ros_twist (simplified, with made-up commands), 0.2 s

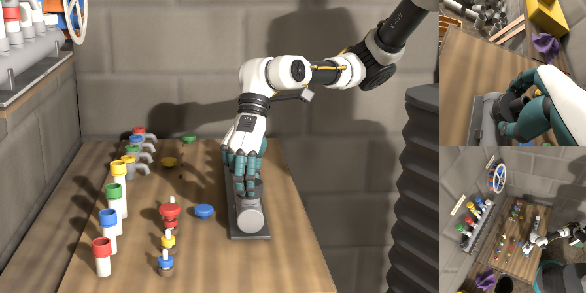R 353 -290 116, -1 0 -100, 71 71 0, 44, tips 14 15 124, 24 74 126, 7 75 125, -10 42 56, -22 42 51. Base. Camera 831 609 552, -39 -86 -33, -91 42 0

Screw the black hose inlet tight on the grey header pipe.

twist: {linear: {x: 0.003, y: 0.000, z: -0.001}, angular: {x: -0.02, y: -0.01, z: -1.78}}
gripper: {position: 0.029}
thumb: {thumb_x: 0.000, thumb_y: 0.000, thumb_z: 0.000}
index: {index_x: 0.000, index_y: 0.000, index_z: 0.000}
middle: {middle_x: 0.000, middle_y: 0.000, middle_z: 0.000}
ring: {ring_x: 0.000, ring_y: 0.000, ring_z: 0.000}
little: {little_x: 0.000, little_y: 0.000, little_z: 0.000}
cmd_vel: {linear: {x: 0.000, y: 0.000}, angular: {z: 0.00}}
